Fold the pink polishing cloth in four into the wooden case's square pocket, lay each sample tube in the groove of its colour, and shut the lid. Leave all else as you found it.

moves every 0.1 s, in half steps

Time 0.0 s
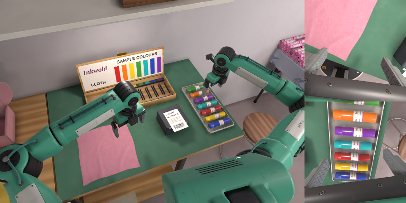C551 R582700429500600500581500558110e656657371 L483692364500600500581500558110e412646304

R499498498 L499498498
B501500494
B504499479
L501498497 B507498462
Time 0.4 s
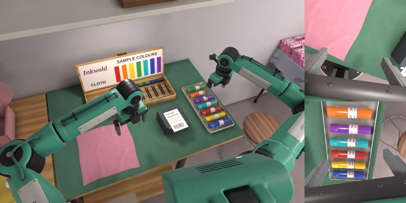C551 R589700428500600500584500555110e658657369 L487691367500600500584500555110e413646308

B510498452
B510498452
R498496496 B507499462
B503499480
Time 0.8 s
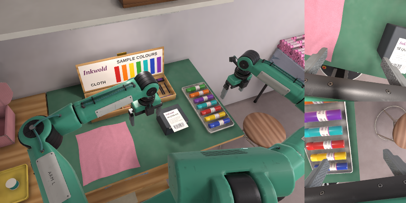C551 R608700424500600500590500544110e671657357 L500692377500600499590500544110e420646328

hold
hold
hold
hold
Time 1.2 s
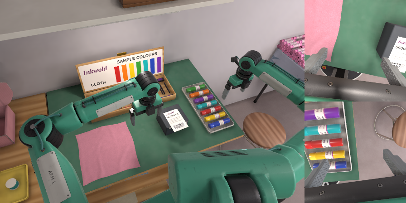C551 R609700424500600500590500544110e672657355 L500691376500600499590500544110e421646329

hold
hold
hold
R477498481500492500460 L488500486500508500460
R452498462500484500460 L474504474500518500460
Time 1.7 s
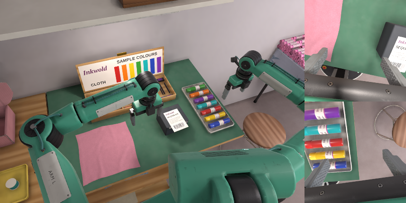C551 R607700423500600500589500546098e671657356 L500692376500600499591500543099e420646328

R421498440500474500460 L458506461500528500460
R401498429500466500460 L450506452500536500460
R391500420500462500471 L442508444500542500466
R390500418500462500500 L441510442500542500500
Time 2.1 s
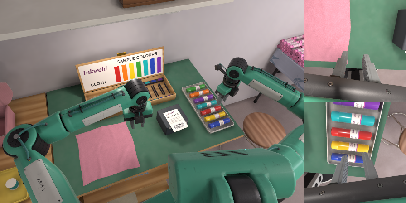C551 R588700409500600500576500565029e667663362 L490693367500600500598500519028e409649321

R389500416500462500500 L441512440500544500500
R387500417498462501500e426548567 L441510440500544500500
R388500419498462501500e421524570 L439510441498544501500e448506437
R388500419500462500500e418496573 L439510443498542501500
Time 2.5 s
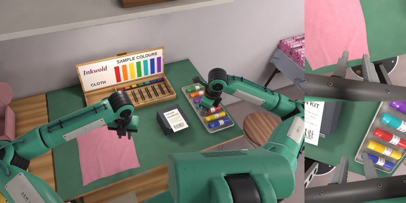C551 R565701393500600500556500583029e653672375 L477696355500600500599500487028e397651308

R390498418500462500500e410478574 L441510442500542500500
R387498417498462501500e397474575 L441510440500544500500
R390498418498464501500e384480570 L439508441500544500500
R389500416498462501500e373476566 L439510441498542501500
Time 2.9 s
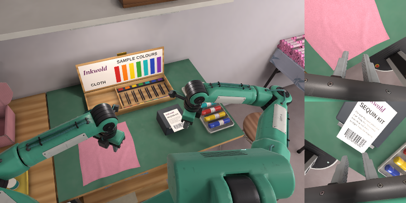C551 R542701376500600500532499595029e631667390 L465698343500600500590500457028e387653292

R387500417498462501500e361480558 L439510441498542501500
R387500417499462503500e352468544 L441512442500544500500
R387500417501462502500e343474533 L442518444500544500500
R391500420501462502500e345488519 L445524445500544500500
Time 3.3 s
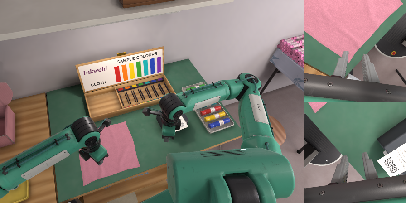C551 R519701359500600501504499600029e600661400 L452701332500600500573500431028e380655274

R394510423498462501500 L449536450500542500500
R398522427498464501500 L456542456501542502500
R415546436498468501500 L462548462499540503500
R430560447499470503500 L469548467498536501500
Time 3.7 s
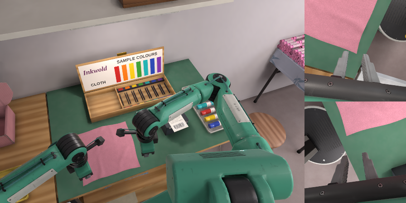C551 R497706344501600500478500598029e571664399 L442710322500600500549500413028e376659257

R452560462499476503500 L479540476500528500500
R468546476501482502500 L488526486500518500500
R486528488501490502500 L494512492501510502500
hold
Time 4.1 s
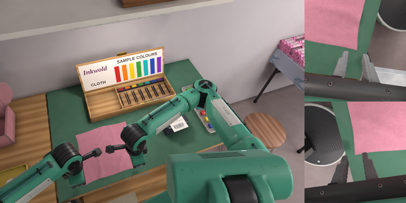C551 R489716338500600501465500594029e561670396 L438716319500600500535500406028e376661250

hold
hold
hold
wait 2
R504498500 L504496500
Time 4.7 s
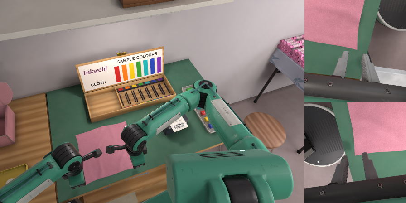C551 R489716338500600500465500594029e561670396 L438716319500600500535500406028e376661250

hold
hold
hold
R502502499 L502502499
R502522504 L505522502
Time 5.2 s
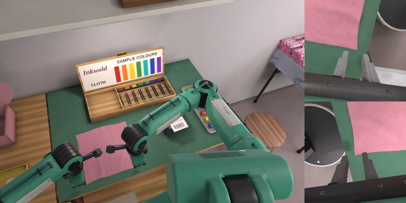C551 R490716338500600501465499594029e562670397 L439716319500600500535500406028e376661250

R501544508498500501500 L508544508
R501554508 L511554511
R501548508 L508548510
R502532504500500500500 L506530504
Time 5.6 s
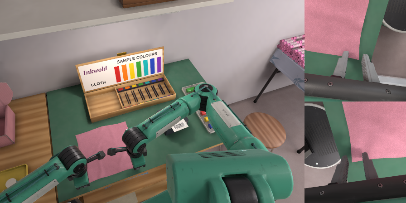C551 R489726340500600500465500594029e564676396 L440726321500600500535500406028e377666253

R501514502 L504512498
R502504499 L502504499
R504504498 L502504499
R502504499 L502504499
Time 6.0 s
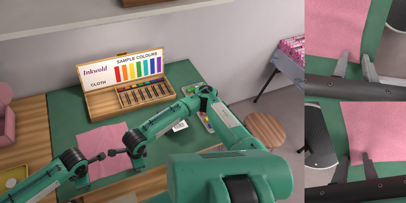C551 R489729340500600500465500594029e564677396 L440729321500600500535500406028e377667253

R502504499 L504504498
L502504499
L502504499499500498500
R502504499
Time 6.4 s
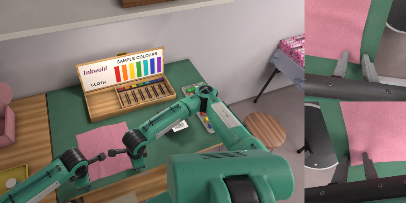C551 R489729340500600500465500594029e564677396 L440729321500600500535500406027e377667253

hold
hold
R502504499499500498492 L504504498500500500492
hold
R504504498498500501492
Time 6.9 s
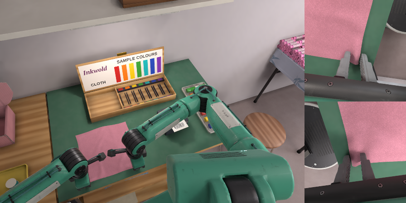C551 R489729341500600500465500594021e564677396 L440729321500600501535501406020e377667253

R505504496498500501500 L503504497497500499492
R505504496497500499494
L504504494497500499495
R504504494497500499497
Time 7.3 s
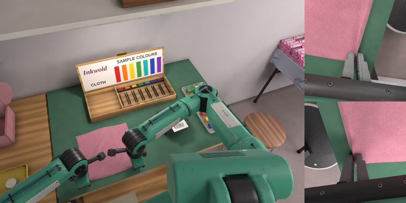C551 R489729341500600500465500594007e564677396 L440729321500600501535501406006e377667253

L504504494497500499497
hold
hold
R505504496500500500497
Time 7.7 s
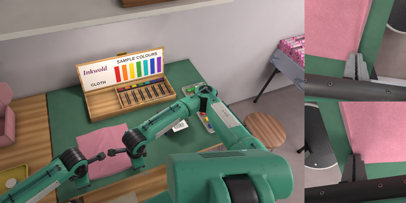C551 R489729341500600500465500594003e564677396 L440729321500600500535500406002e377667253

L504504494499500498497
hold
hold
hold
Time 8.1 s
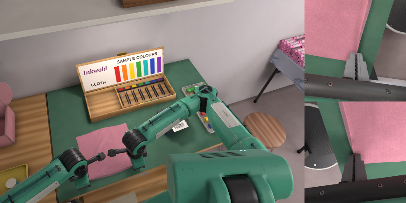C551 R489729341500600501465499594002e564677396 L440729321501600501535501406002e377667252

R500480506 L500480504
R496456517497500499500 L496456517
R489432535497500499500 L489432537498500501500
R484422550497500499500 L484422550496500500500
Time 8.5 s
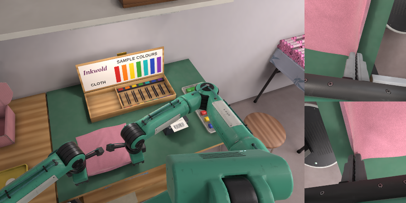C551 R488721344500600499465501594002e565673397 L439722325501600500535500406002e377665255

R479426565492500497500 L479424563490500498500
R474438574485500495500 L474436574485500495500e510470572
R472456583482500492500 L472456583482500494500
R471476588482500492500 L470474588482500494500
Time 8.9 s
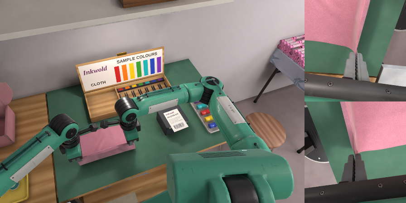C551 R482708359504599490465511593002e566666398 L433708340504599490535489407002e378659268

R470500588482500492500 L469500587482500494500
R472522583482500494500 L469522582481500495500
R472540574482502494500 L472540574481500495500
R477550566482502494500 L477550566482500494500
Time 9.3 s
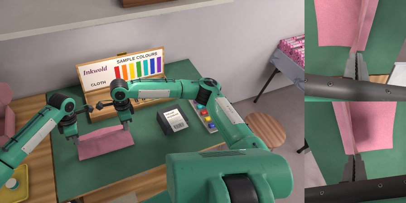C551 R476711377509597476466526591002e564668397 L427712358509597476534474410002e384661285

R484556554487500495500e474522489 L481556553488500496500
R487558542492500497500e478520490 L485558543492500497500
R491554530495500498500 L489554531496500500500
R493544520 L493544520496500500500
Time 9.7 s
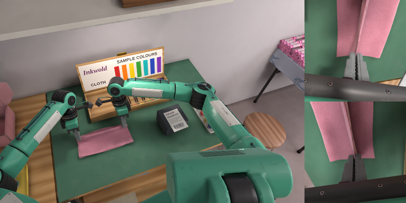C551 R473723387512594468468534588002e559673395 L423724367512594468533466412002e390666295

R498526510 L496524510
R501508502500500500500 L499508503
hold
hold
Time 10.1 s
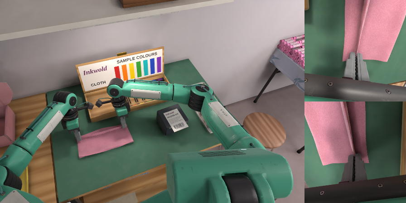C551 R472726388512594468468535588002e558674395 L422727369512594468533465412002e391668297

hold
hold
R502500499500500500528 L502498499500500500534
hold
hold
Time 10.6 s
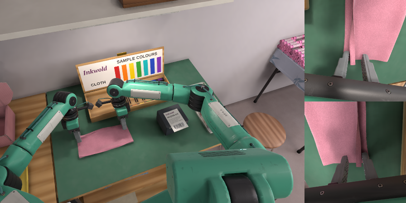C551 R472726388513594467468535588030e558675395 L422727369513594468533465412035e391668297

hold
hold
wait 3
R501486502 L501486502
R499460507 L498462510e505480511
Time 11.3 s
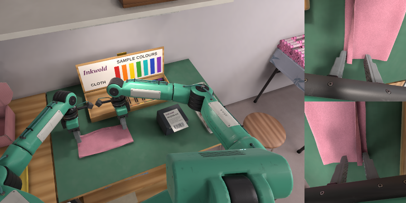C551 R472725389513594467468535588030e558674395 L422725370513594467533465412036e391668297

R505426511 L508448518501494502500e508472518
R518398516e507448512 L528448521502480506500
R548402517503500501500e540430522 L550466516504464509500
R586428514505500502500e585440527 L562482513505450513500
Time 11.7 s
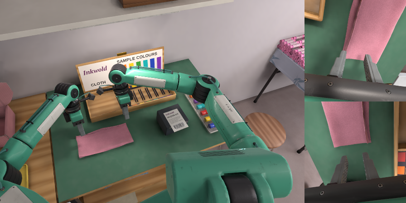C551 R478706392512594469468533589030e562663398 L428717374514595472550469419036e392663300

R619464509508500503500e617472525 L572496511505442513500
R633488507508498503500e634498516 L576498510507442512500
R636498504508498503500e637504506 L574500511507442512500
R635502502510500502500e639502496 L571500509505442513500
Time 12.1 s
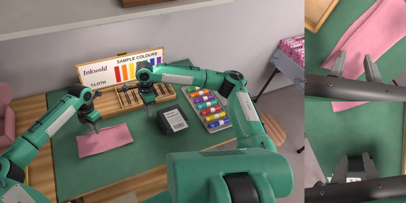C551 R505704394509596475466526590030e589660401 L444717376514597482582479446036e393663302

R635504502510500502500e637502486 L570500508505442513500
R635504502510498502500e633498477 L570498508507442512500
R637502501508498503500e633496466 L571498509507440512500
R635502502508500503500 L568498508507440512500
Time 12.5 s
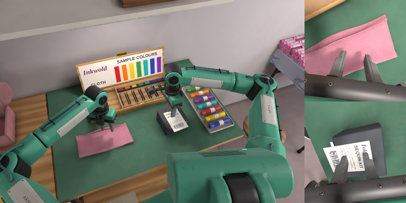C551 R533704395506598482465519592030e618659396 L458717378510599492598489485036e397663306

R636502504510500502500 L568498508505442513500
R633502503510500502500 L566500507505442513500
R633502501510498502500 L563500506507444512500
R633502501510498502500 L554498506506452510500
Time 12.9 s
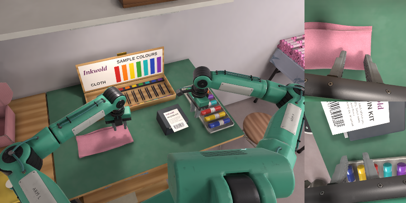C551 R561705396504599489464511593030e646658382 L472717380502600499597498524036e403663314

R633500503510500502500 L538498504505466507500
R633500503510500502500 L518498501
R620516502509500501500 L503498497500496500500
R604542500509500501500
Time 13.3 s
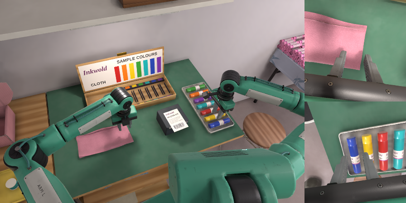C551 R587708397502600496464504593030e668655360 L476717380500600500594500535036e406663317

R578558500507500501500
R549556499505500502500
R523538499
R506518500
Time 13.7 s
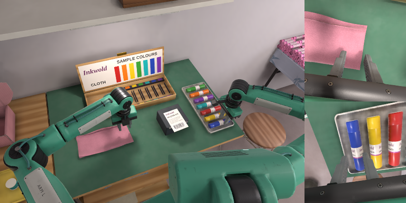C551 R596718397501600499464501593030e675653349 L476717380500600500594500535036e406663317

R500502500502500499500
L499498498
L499498498
hold
hold
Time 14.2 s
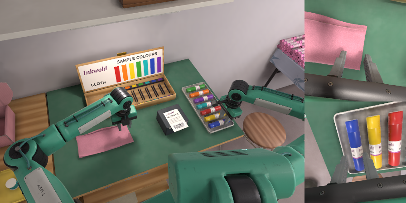C551 R596718397501600499464501593030e675653349 L475717380500600500594500535036e406663317

R496496495 L497498497
hold
L498498496
hold
hold
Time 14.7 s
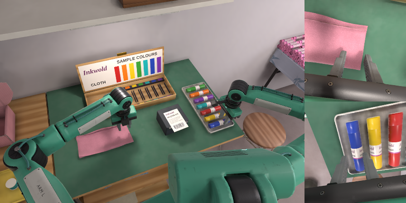C551 R596718397501600499464501593030e675653349 L475717380500600500594500535036e406663317

L499504498
L504524498500498504500
L507544497498498510500
L510552498496500510500
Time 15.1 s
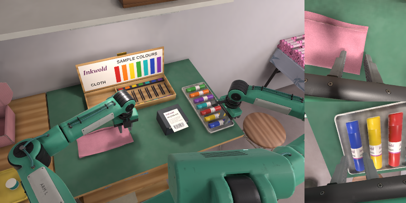C551 R596718397501600499464501593030e675653349 L476723380496600499593504535036e408665318

L508548499498500510500
L506530498
L501514497
L498506496500500500500
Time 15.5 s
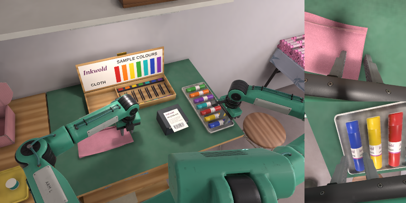C551 R596718397501600499464501593030e675653349 L477729380493600498593507535036e411668320

L498506496
hold
hold
L494506496498500501492
L491506493
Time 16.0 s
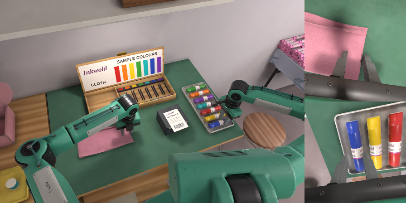C551 R596718397501600499464501593030e675653349 L477729380494600498593507535029e411668320

L486506493499500503492
L484506492
L481506491499500503492
L481506491
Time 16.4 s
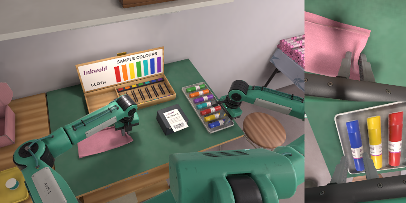C551 R596718397501600499464501593030e675653349 L476729380493600498593507535016e410668319

L484504492499500503493
L486504493
L491504495501500502497
hold
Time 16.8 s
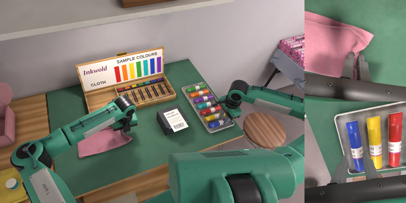C551 R596718397501600499464501593030e675653350 L474729379493600498593508535008e408668318

L494504496500500500497
hold
hold
L489488494
